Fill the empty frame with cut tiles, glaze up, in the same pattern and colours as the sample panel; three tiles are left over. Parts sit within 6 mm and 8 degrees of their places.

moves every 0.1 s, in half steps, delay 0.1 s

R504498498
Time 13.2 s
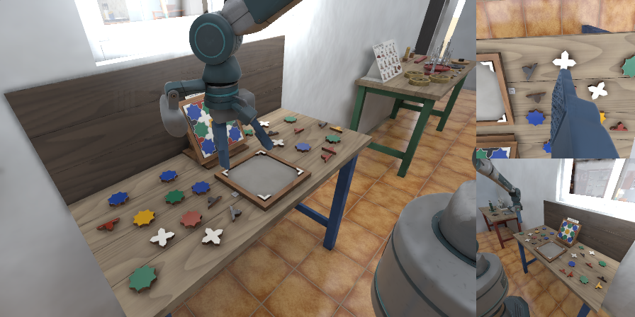C534 R490580364500600500408500460090e573474343

B501503500
B503511500
B507523500
B510534499
B513544499
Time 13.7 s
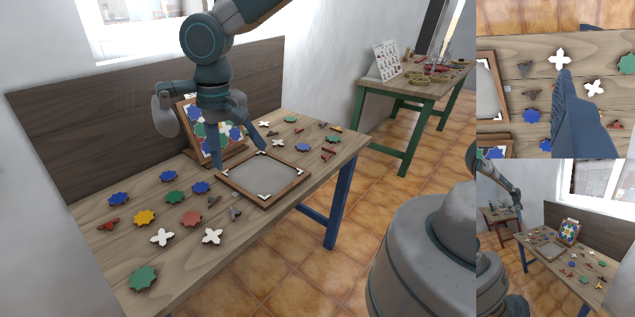C534 R482580363500600500408500460090e564474342

R499498498 B516552499
B518559500
B519563500
B519565499
B519565499
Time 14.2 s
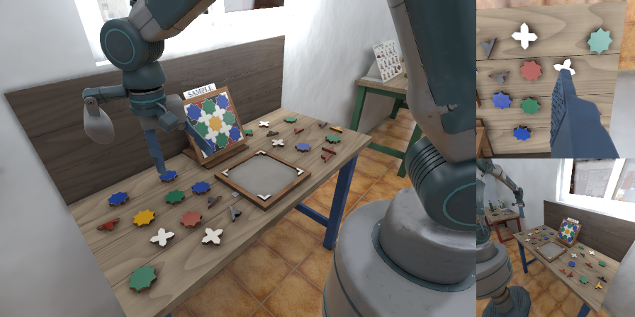C534 R449580359500600500408500460090e532474338

B518563499
B517558500
B515551500
B513542499
B510532499
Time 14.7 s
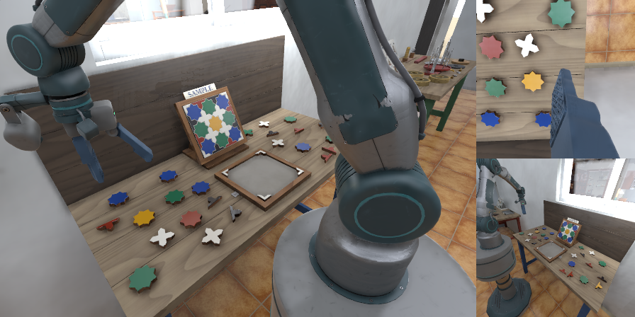C534 R420580356500600500408500460090e503474334

B507521500
B503510500
hold
hold
hold
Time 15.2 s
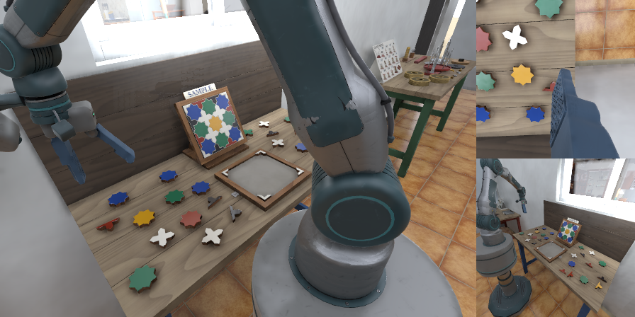C534 R415580355500600500408500460090e497474334

hold
hold
hold
hold
R502506504500500500487
R502518508499502503500
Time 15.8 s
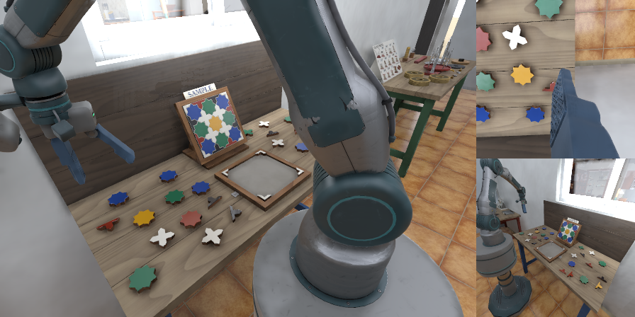C534 R414581355500600500408500460090e497474334

R500534518
R500548524499502503500
R498566534498504505500
R497576539499504507500
R497586546499504507500
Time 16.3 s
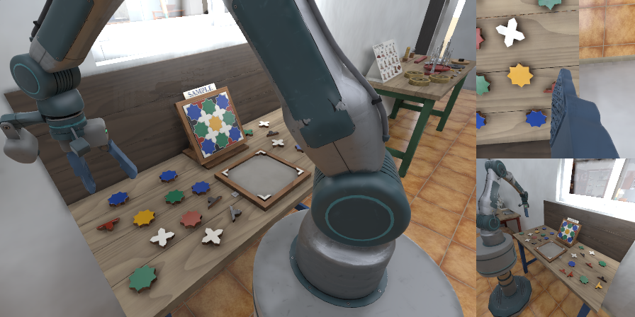C534 R413596363496600498407496463077e491478339

R497594546497504508500
R497598550497506508500
R495598551498506510500
R495596551500506509500
R496592553500506509500
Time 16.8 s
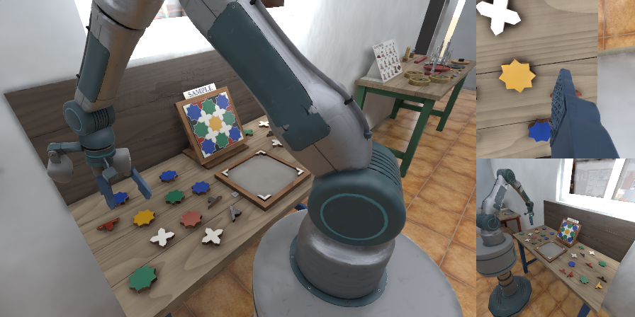C534 R411622376490599496406489468077e479490351

R494580554498506510500
R494568552498506510500
R495550546500504509500
R496532537502504508500
R499516525
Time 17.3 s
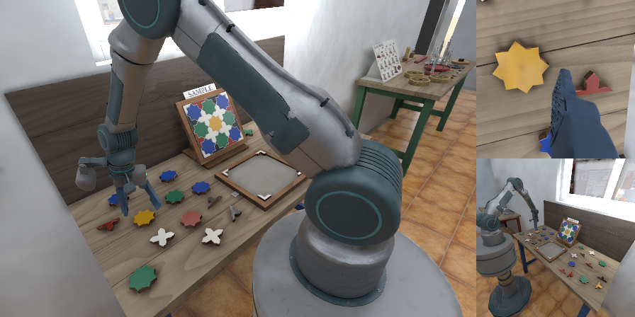C534 R409639389483598495406482472077e473501362

R501508515499502503500
hold
hold
hold
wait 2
R504496498
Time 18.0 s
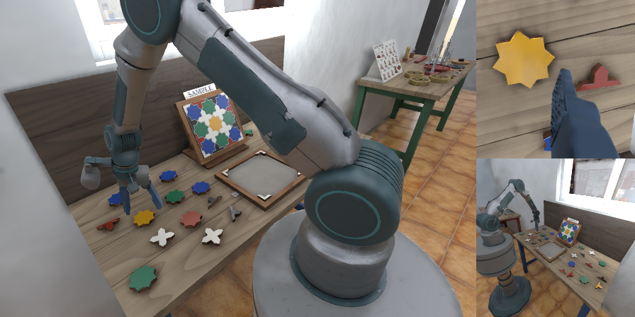C534 R409640391482598495406481473077e473503364

R504494498
R504494498
hold
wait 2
R499516498
R496534495
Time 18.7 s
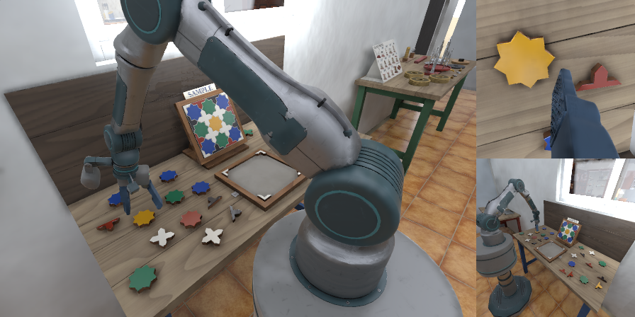C534 R409640391482598495406481473077e472503364

R496540497
R499532498501500502500
R504522498
R504512498
R502504499
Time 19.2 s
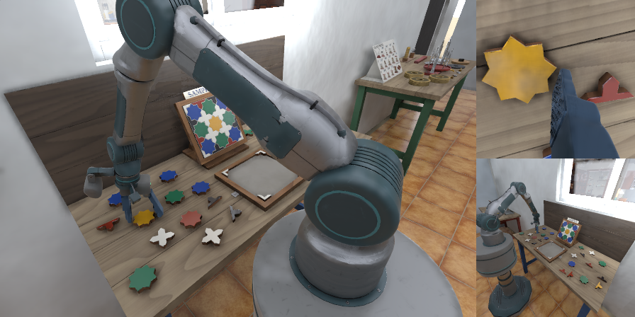C534 R408649390481598495406480473077e469509365

R502502499
hold
hold
R504496498500500500478
hold
hold
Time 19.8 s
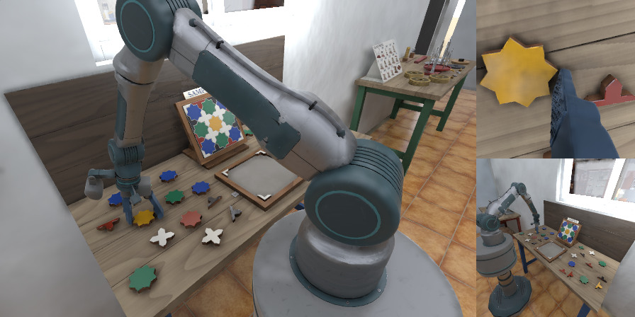C534 R408650390481598495406481473077e468509366

hold
hold
hold
R502496499
R502486499
R503474501
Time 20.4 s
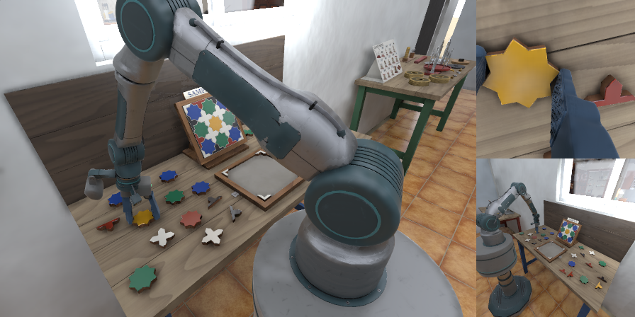C534 R408649390481598495406481473064e469509365

R512458506
R525446510
R548446522
R571454533500498500500
R591470543
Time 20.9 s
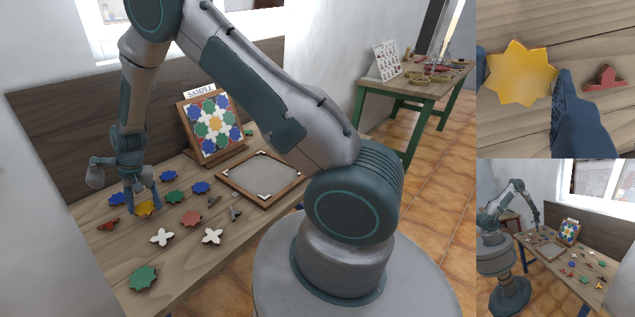C534 R415639394481598495406480473064e478499366

R601482549
R605492550501498497500
R605496550501496497500
R605498550
R608498551500498500500
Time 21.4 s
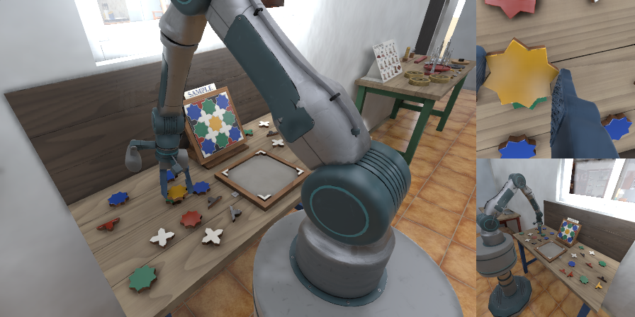C534 R441636407481598494407480470064e492493374

R608498551500498500500
R606498551
R605500550501498497500
R605498550
R605498550501498497500
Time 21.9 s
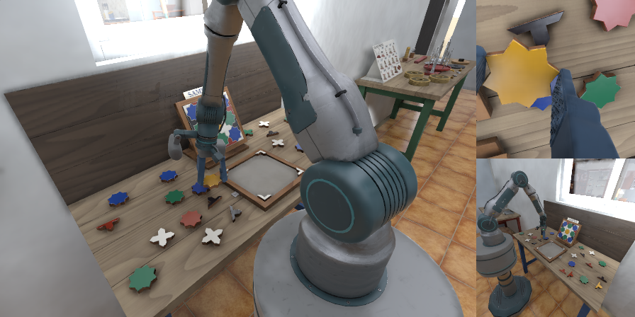C534 R468636421481598494407480469064e508491383

R606498551
R606500551501496497500
R605500550
R595504546
R583510540500498500500
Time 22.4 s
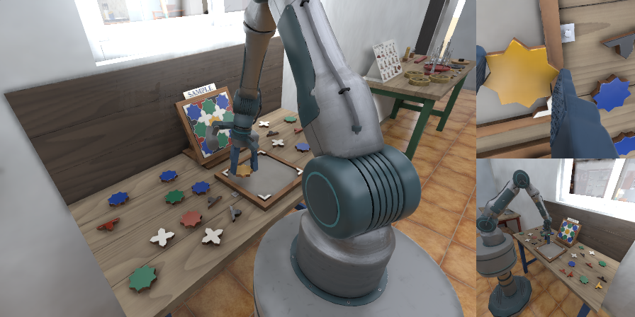C534 R495636435481598494408480467064e523492391

R565516529
R546518522
R526514512501500497500
R512510506
R504504500
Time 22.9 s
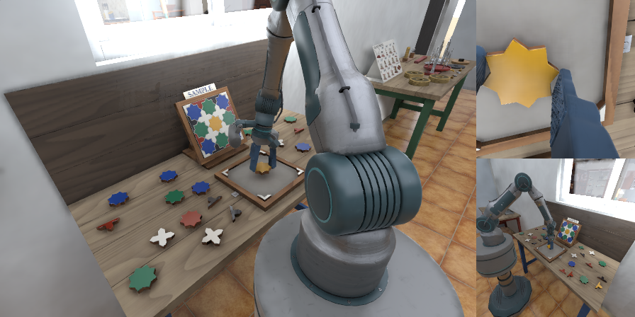C534 R508640441481598493408480466064e529496396

hold
hold
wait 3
R496498497
hold
hold
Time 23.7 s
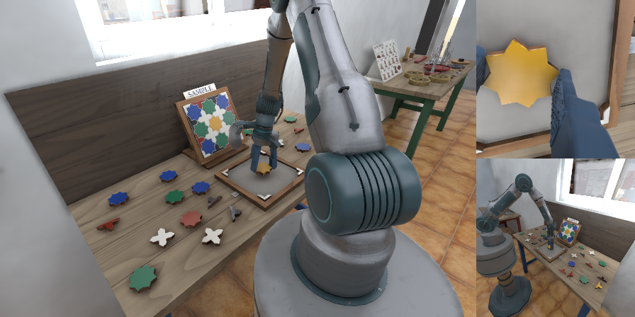C534 R508641441482598493408480466064e529496397

hold
R501502502
R502506504500498500500
R501512502
R500516500
R499516498502500499500
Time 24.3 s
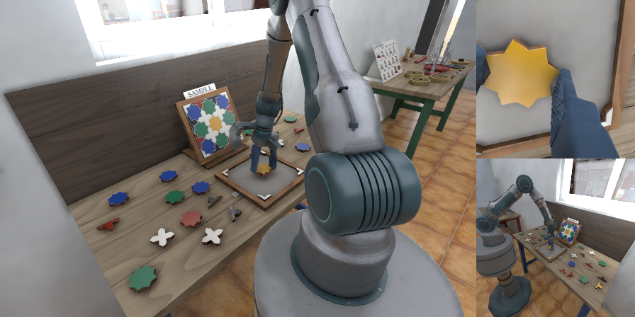C534 R509643442481598493408480465064e529499399

R499514498
R498508496
R499504498
hold
R499498498500500500510
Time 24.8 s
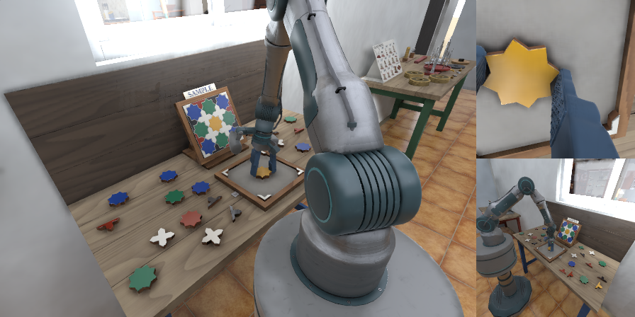C534 R508647442482598493408481465064e529500400

R499498498500500500506
hold
hold
R501496497
R501488497
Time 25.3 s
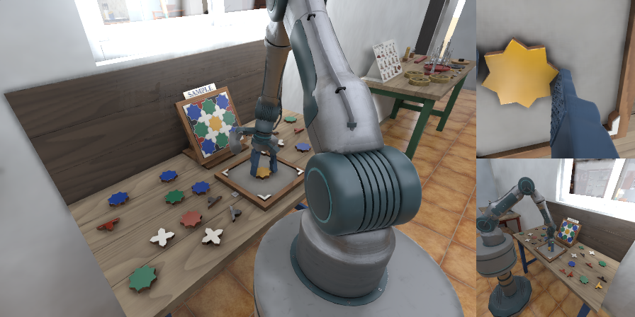C534 R508647442482598493408481465070e529501400

R500478500
R504466509500502500500
R508458523500504500491
R517462545500508500500
R525470566500512500500
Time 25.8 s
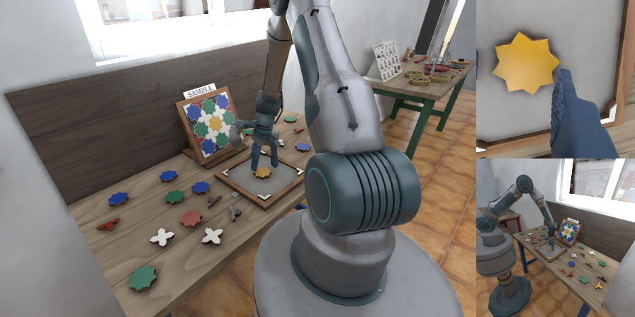C534 R510639446482598494408481467070e531497397

R532480582500516500500
R537488591500518500500
R536496594502518499500
R536498594502516499500
R536498594502516499500
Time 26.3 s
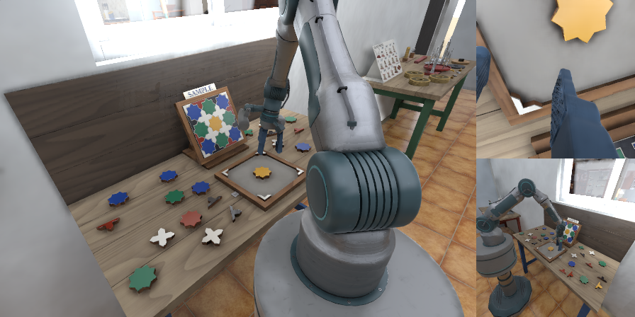C534 R518636469481598496404481481061e537507405

R536498594502518499500
R534498595502518499500
R535500592502518499500
R531506585502516499500
R528512573502514499500
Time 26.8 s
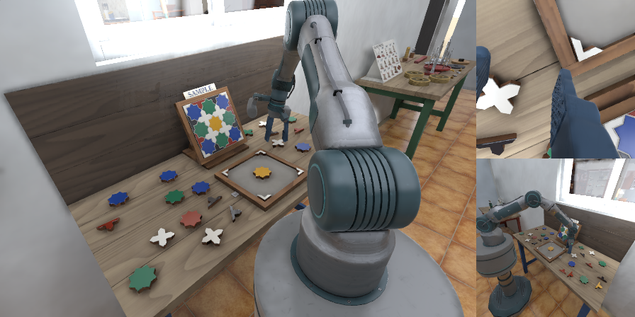C534 R528637494481598499402481496061e542524415

R521514554502510499500
R514516538502508499500
R506512522
R502508510
R501502502
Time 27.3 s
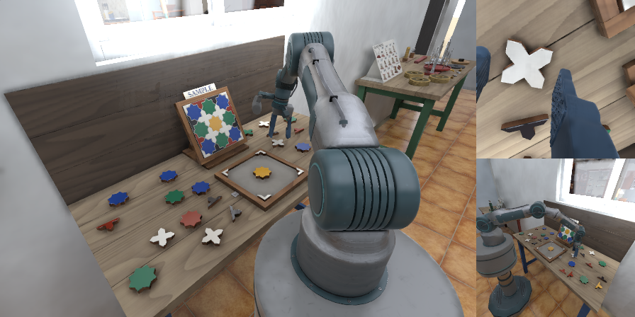C534 R532641506481598500402481504061e543537420

hold
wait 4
R498496496
hold
hold
R498508496502502499500
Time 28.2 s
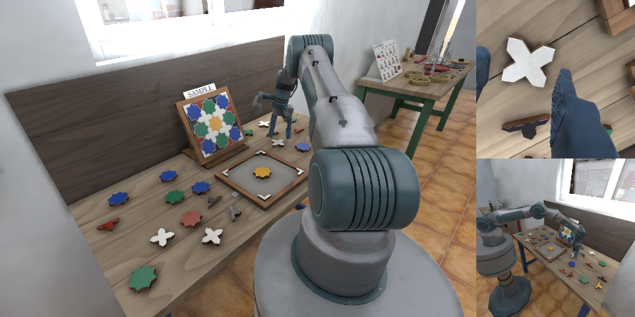C534 R532641506481598500402481503061e543537420

R498522496
R498530496500502500500
R501530497
R501522497
R499512498
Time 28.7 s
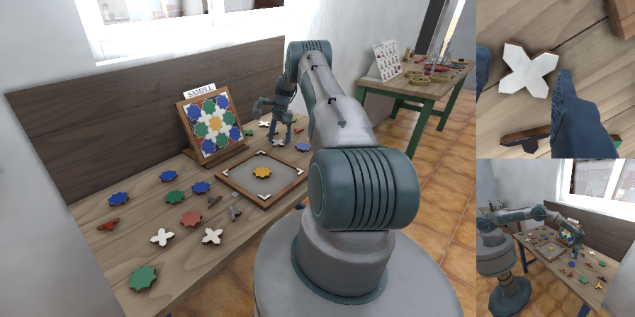C534 R532648507481598501402481505061e543541421

R498504496
hold
hold
hold
R499498498502500499478
hold
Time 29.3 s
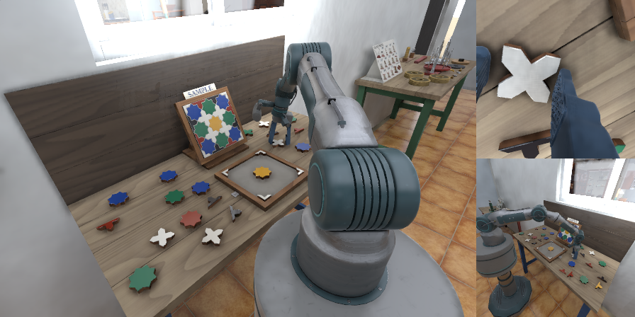C534 R532649507482598501402482505061e543541421

hold
hold
hold
R500496496
R500492496
R498484496
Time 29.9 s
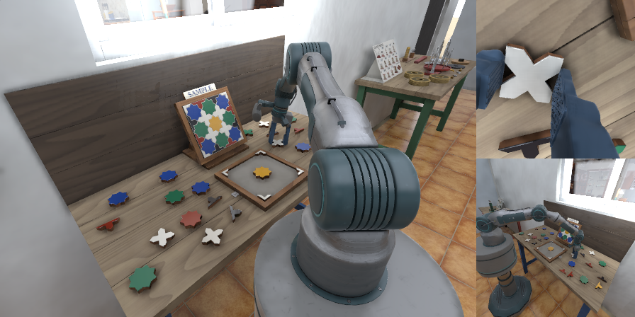C534 R532650506482598501402482505049e543541421

R497470495
R495456489
R487446473
R479448450
R468458433
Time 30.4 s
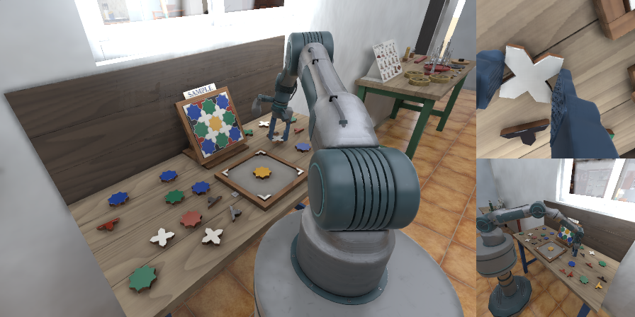C534 R530641503482598502402482505049e542528417

R461472419
R458484411498498501500
R459490409
R459494409
R459498409
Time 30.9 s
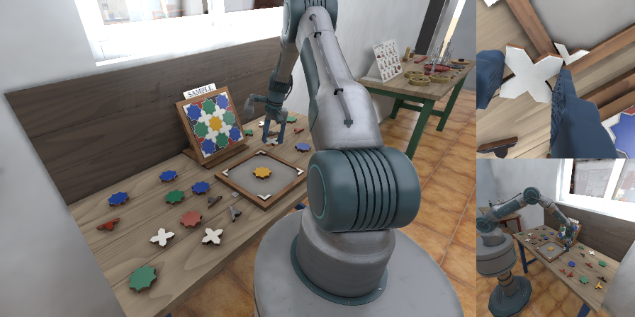C534 R521636482481598502402481504049e537509407

R459502413
R463508422497498499500
R470512437
R478516453
R485514467
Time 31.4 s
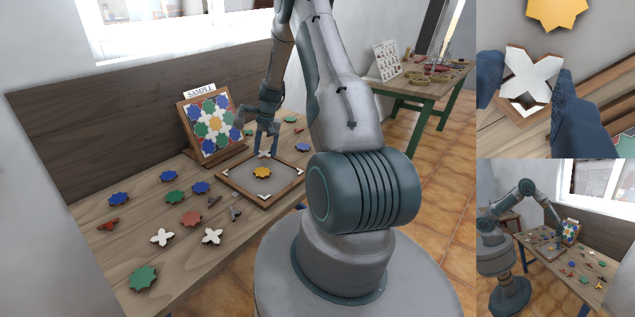C534 R512638462482598501402482503049e531501401

R492510479
R498504490
hold
hold
hold
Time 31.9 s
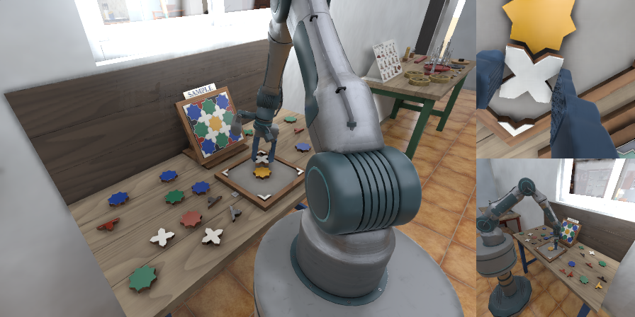C534 R510641459482598501402482503049e531501401

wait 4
R502504499
R502510499502502499500
R500516500
R499516498
R499514498
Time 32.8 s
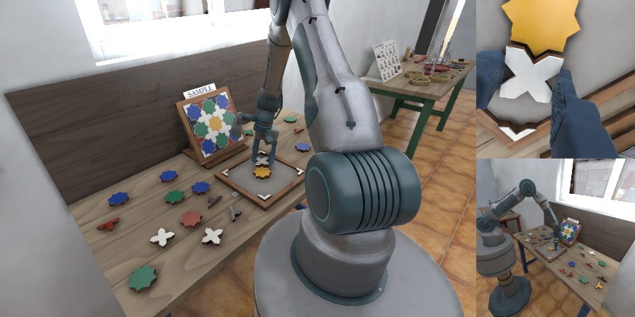C534 R510644459482598501402482504049e530504403

R499512498
R499508498
R498504496
R498500496
R498498496500500500510
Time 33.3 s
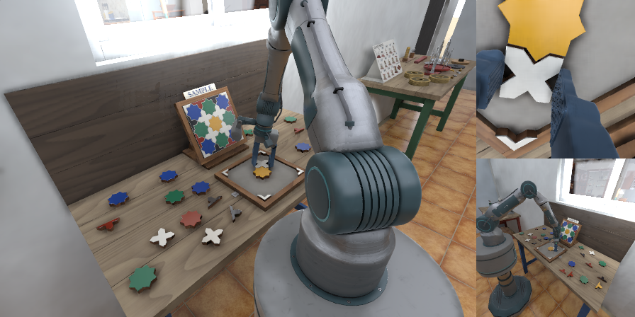C534 R510647459482598501402482504049e530505404

R499498498500500500506
hold
R499498498
hold
hold
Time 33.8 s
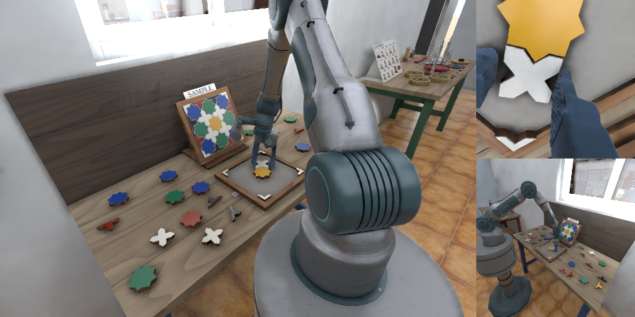C534 R510647459482598501402482504055e530505404

R499496498
R499488498
R502476499
R514464502500496500500
R529458506501490502490
R555462514499484503500
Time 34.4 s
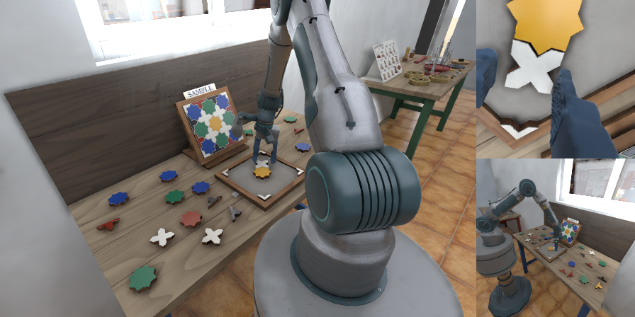C534 R513641460481598501402481501052e533502401

R577470521499478503500
R592482527499474503500
R600490530501472502500
R605496530500470500500
R605496530498470501500
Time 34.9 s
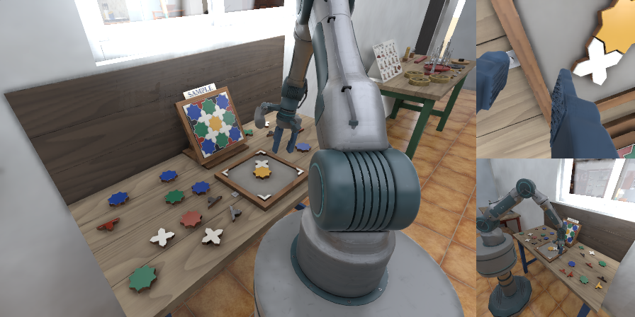C534 R537636468480598496405479478045e547505404

R602498529498470501500
R602498529500470500500
R604498528500470500500
R605498530501470502500
R605500530501470502500
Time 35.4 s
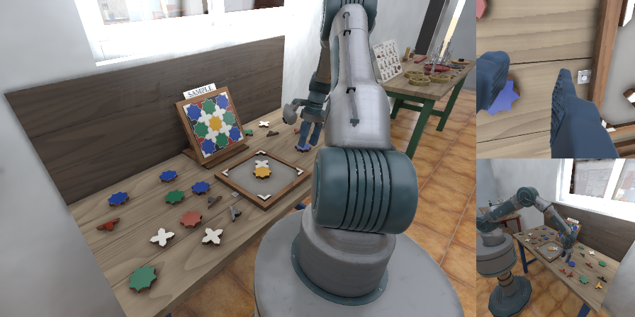C534 R565636476480597490415477452045e562516409

R602500529498472501500
R594504526497474499500
R582510523500476500500
R561516517502482499500
R545516510502488499500
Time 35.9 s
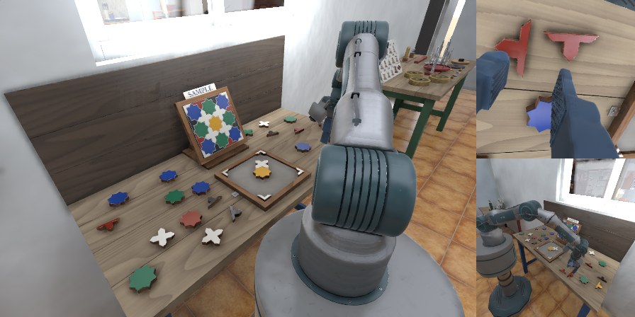C534 R588639484481597484428475435045e573532413

R525512506499492498500
R512508501
R502504499502498499500
hold
hold
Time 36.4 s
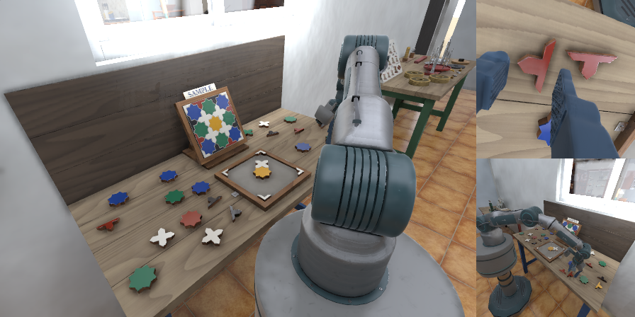C534 R592641485482597483431476432045e575537414

hold
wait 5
R499508498499502498500
R499520498
R499530498498502501500
R501528497
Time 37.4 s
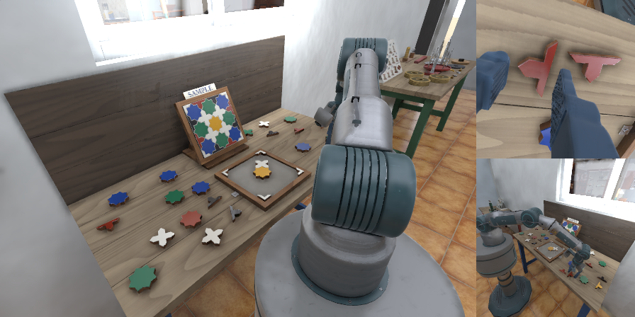C534 R592645485482597483430475433045e575541415

R501522497
R498512496
R498504496
R498500496
hold
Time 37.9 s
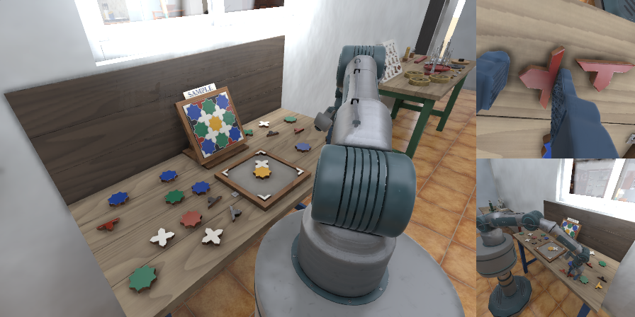C534 R592649485482597483430475433045e575544416

R499498498502500499478
hold
R498496496
hold
hold
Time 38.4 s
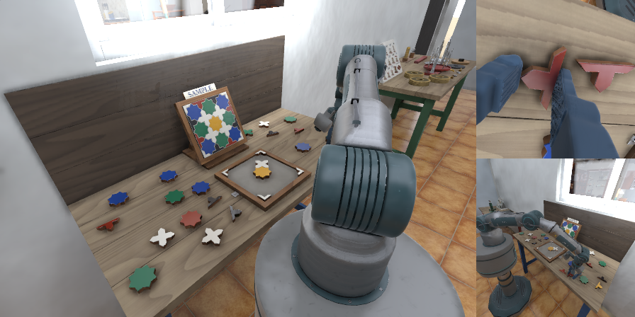C534 R592650485482597483430476433033e575543416

hold
R498494496
R498486496
R498474496
R491458491
R479448483
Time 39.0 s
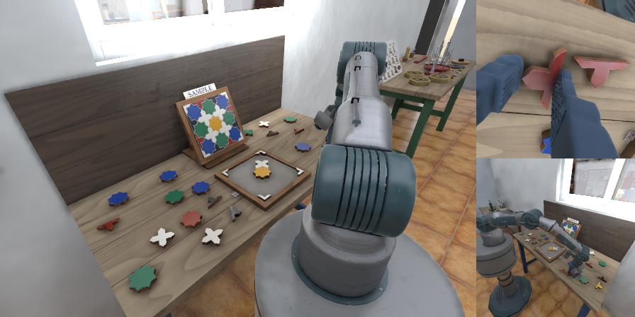C534 R591645485482597484430476433033e575539415

R458446467
R437454452
R421468440
R409482435498500501500
R407492431
